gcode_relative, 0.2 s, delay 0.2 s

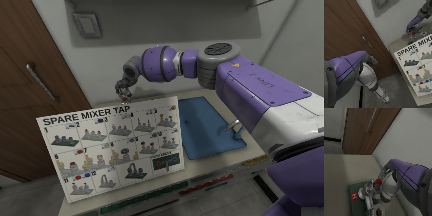R 672 -45 131, 0 0 -100, 86 50 0, 8, tips 17 31 106, 18 63 108, 7 44 65, -10 41 58. L 401 291 319, 0 0 -100, -100 0 0, 96, tips 15 12 123, 21 -106 124, 4 -106 125, -13 -107 122. Base. Head -24 41. Camera 159 -35 484, 69 -31 -66, -41 -91 0

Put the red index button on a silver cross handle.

T1 G91 G1 X0.0 Y0.1 Z-0.8 A0.0 B0.0 C0.0 S4.7
